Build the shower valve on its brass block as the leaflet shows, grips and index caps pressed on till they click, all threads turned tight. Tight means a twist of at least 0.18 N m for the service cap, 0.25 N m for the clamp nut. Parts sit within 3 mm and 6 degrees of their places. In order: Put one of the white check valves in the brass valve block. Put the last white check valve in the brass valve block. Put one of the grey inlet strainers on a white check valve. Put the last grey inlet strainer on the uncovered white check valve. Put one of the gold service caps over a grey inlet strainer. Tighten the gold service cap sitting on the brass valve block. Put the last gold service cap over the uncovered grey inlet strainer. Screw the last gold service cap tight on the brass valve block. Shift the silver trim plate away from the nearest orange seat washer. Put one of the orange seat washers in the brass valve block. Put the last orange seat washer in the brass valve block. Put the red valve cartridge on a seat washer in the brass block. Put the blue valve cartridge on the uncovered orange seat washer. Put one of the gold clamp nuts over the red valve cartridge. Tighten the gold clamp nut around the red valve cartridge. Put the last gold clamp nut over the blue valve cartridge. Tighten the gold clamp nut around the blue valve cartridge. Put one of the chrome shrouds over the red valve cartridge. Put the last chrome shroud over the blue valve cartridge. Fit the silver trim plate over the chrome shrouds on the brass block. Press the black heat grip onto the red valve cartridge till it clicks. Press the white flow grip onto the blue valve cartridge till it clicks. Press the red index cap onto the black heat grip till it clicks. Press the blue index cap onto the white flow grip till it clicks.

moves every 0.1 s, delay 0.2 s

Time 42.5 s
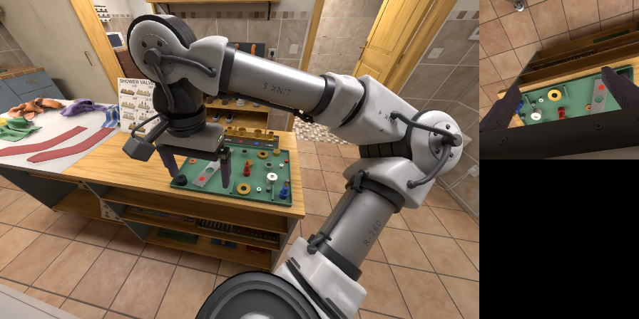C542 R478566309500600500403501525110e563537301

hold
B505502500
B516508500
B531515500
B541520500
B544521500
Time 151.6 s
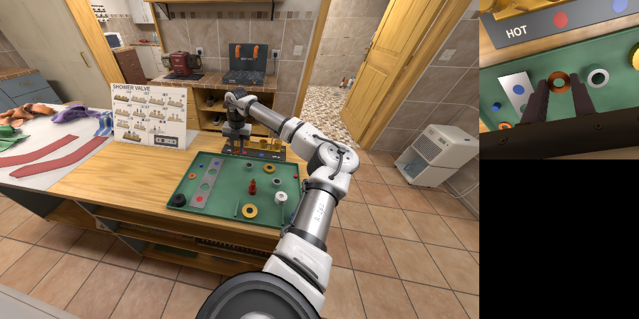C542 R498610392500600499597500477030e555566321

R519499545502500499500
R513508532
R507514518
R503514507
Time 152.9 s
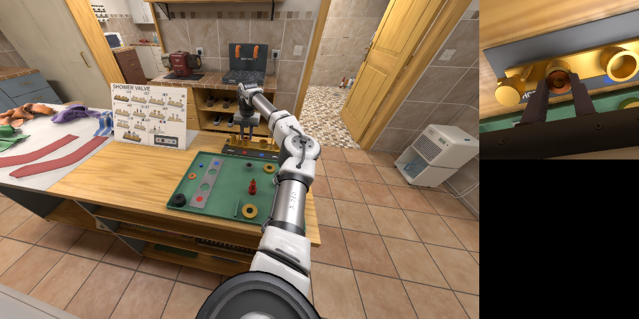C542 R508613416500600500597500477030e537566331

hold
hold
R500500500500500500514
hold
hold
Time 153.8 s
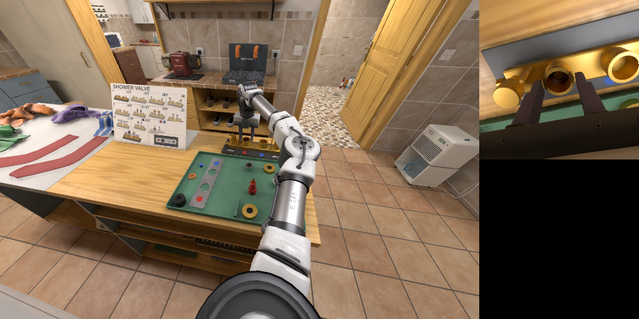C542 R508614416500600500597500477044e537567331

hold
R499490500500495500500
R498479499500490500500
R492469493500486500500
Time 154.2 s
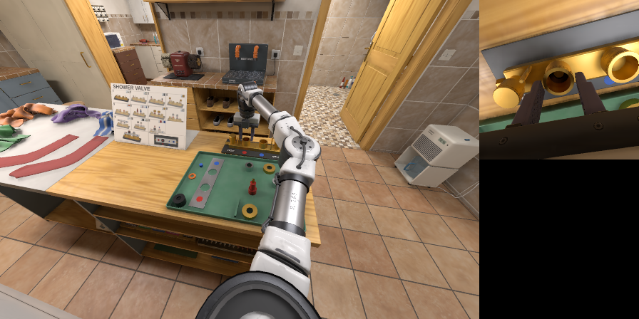C542 R508614416500600500598500478044e537567331

R483468486500482500500
R469480475500478500500e508493496
R458494466499475500500e511502496
R453507461499474499500
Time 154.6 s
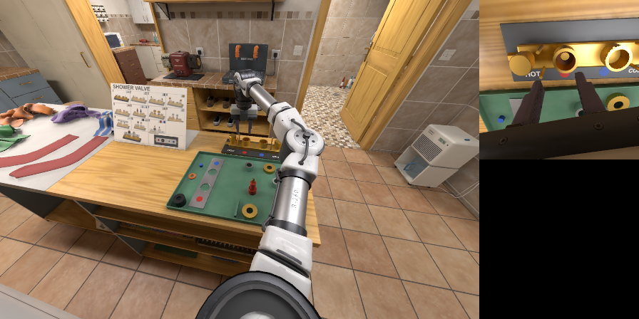C542 R503602412500600501600500501044e537561330

R452514461499473500500
R452518461499473500500
R453520461499474500500
R453521461499474500500
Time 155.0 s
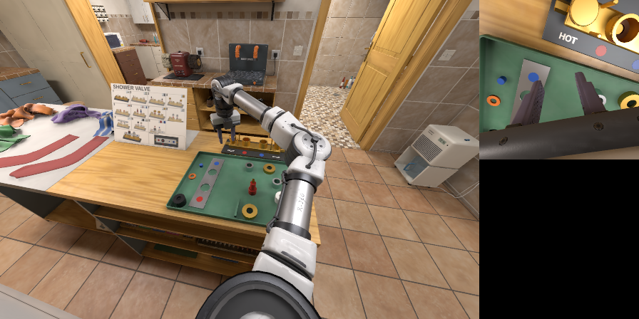C542 R483605396500600500592500539044e541563329

R453521462499474501500
R456521464500474501500
R460520466500474500500
R466517472499477500500
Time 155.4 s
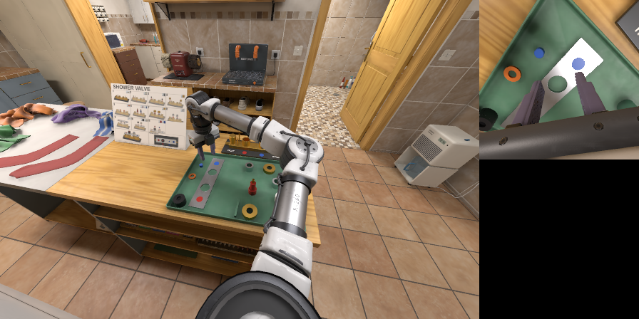C542 R464613380500600500571500571044e539567330

R473515478499481500500
R483513486500486500500
R490510492500490500500
R495506497
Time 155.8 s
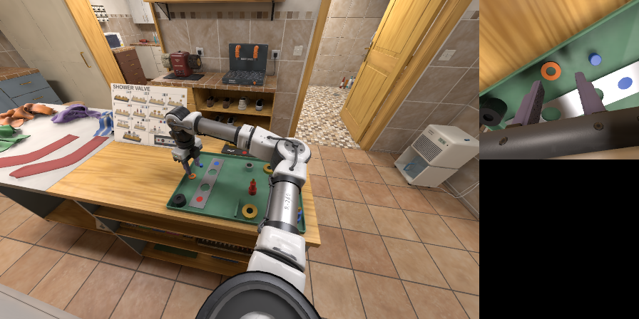C542 R450620369500600500545500589044e533571333

hold
R500500500500500501500
hold
R501501500
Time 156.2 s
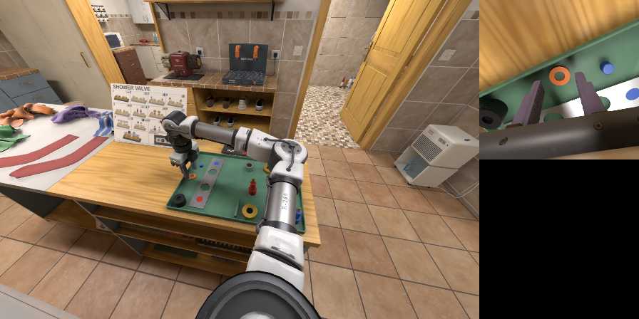C542 R449622367500600500539500592044e532573334

R501507500
R501513501
R500514501
R500511500
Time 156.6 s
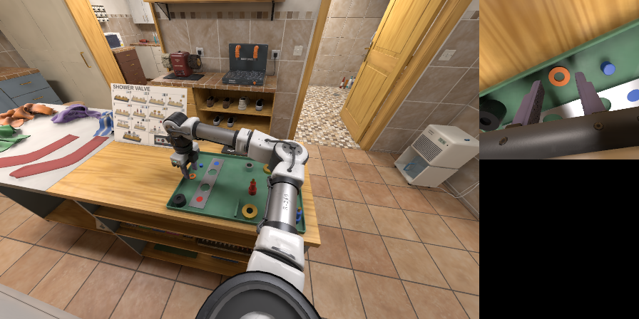C542 R449624367500600500539500592044e532573333

R500506500
R500502500
hold
hold
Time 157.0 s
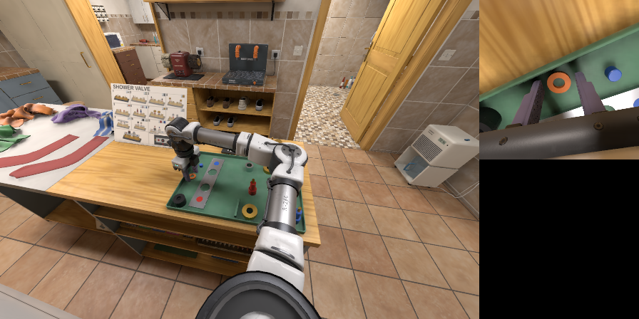C542 R449628368500600500539500592044e533575333

R500500500500500500483
hold
hold
hold
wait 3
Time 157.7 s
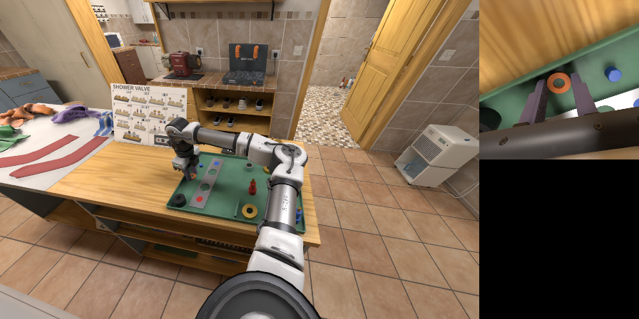C542 R449628368500600500539500592031e533576334

R500499500500500500495
R503495501500502500500
R508489504500505500500e503498499
R518485510500509500500
R530486517500511500500
R542487523500512500500
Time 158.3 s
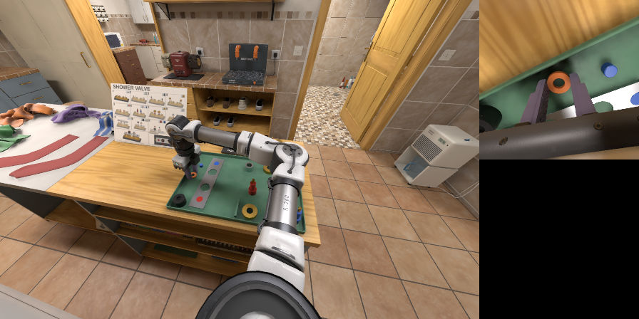C542 R450626368500600500542500591030e533575333

R550487528500513500500
R555488530500513499500
R556489531500512499500
R556489531500512500500
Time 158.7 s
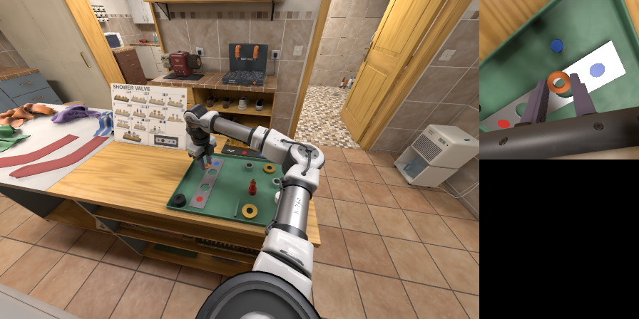C542 R466620377499600500557500582030e543572329

R557489531500513500500
R557489531500513499500
R556490531501512499500
R555491530501512500500
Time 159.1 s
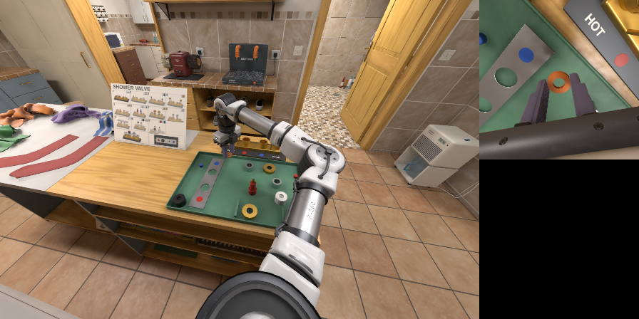C542 R490616390499600499572501570030e551570324

R553492529501512500500
R548493526500513499500
R541495522500513499500
R531499517501511499500
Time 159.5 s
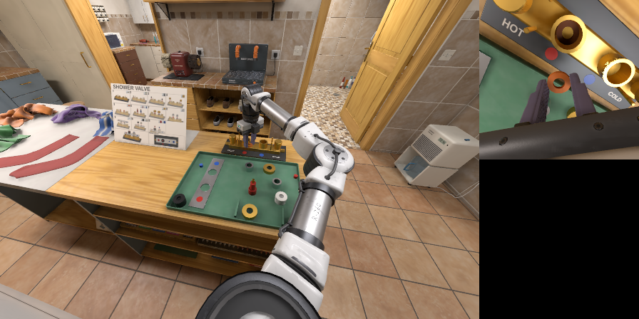C542 R514612403499600500583501556030e553567323

R521503512501510499500
R512504507500507500500
R504504503500503500500
hold
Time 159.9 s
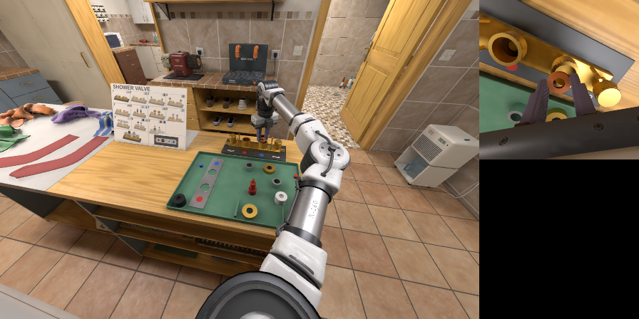C542 R528611410500600500591500541030e551566324

hold
R500500500
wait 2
R500502500
R500504500
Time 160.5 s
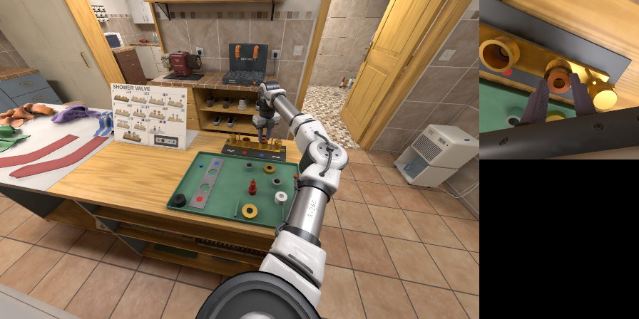C542 R529612411500600500592500538030e550567324

R500505500
R500505500
hold
hold
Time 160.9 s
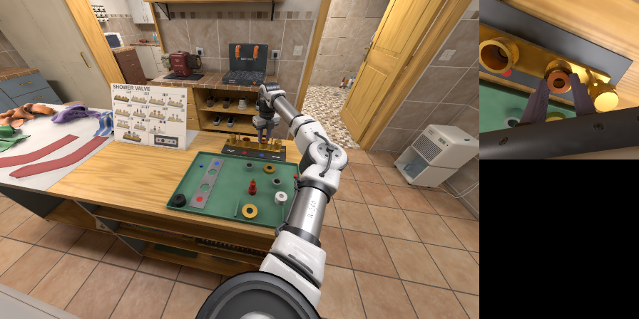C542 R529613411500600500592500539030e550568324

R500500500
hold
R500500500500500500510
hold
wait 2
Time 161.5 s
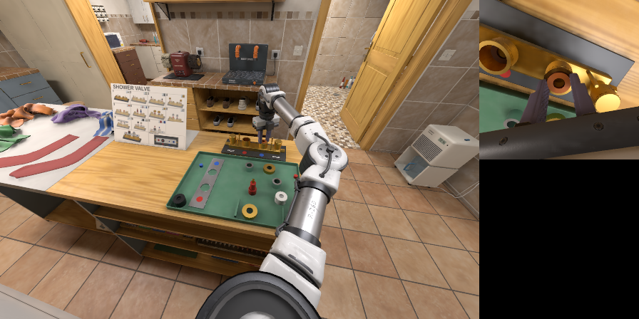C542 R529614411500600500592500539030e551568324

hold
hold
hold
R500491498
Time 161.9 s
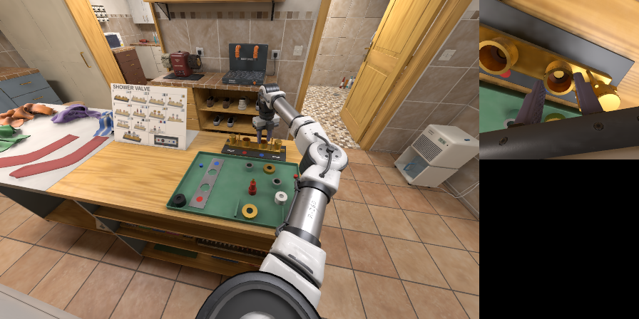C542 R529614411500600500592500539040e551568324

R498483493
R495480481e515495489
R492483468
R489487456
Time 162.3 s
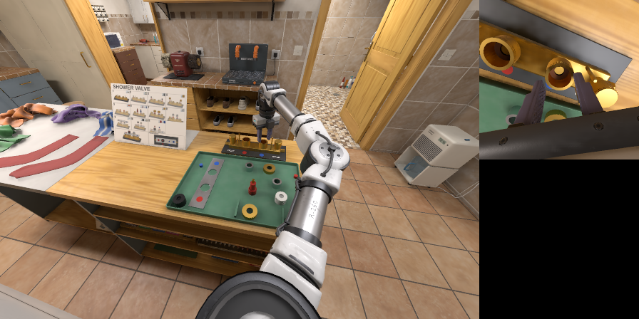C542 R528611410500600500592500539040e551566324

R487489448e534485468
R486492444e532483466
R485495442
R485497442
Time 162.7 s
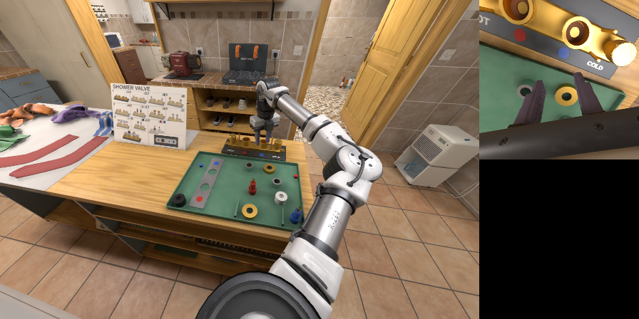C542 R524604393501600501592499539040e564563313

R485497443499500501500
R486497446
R487498450
R489500458
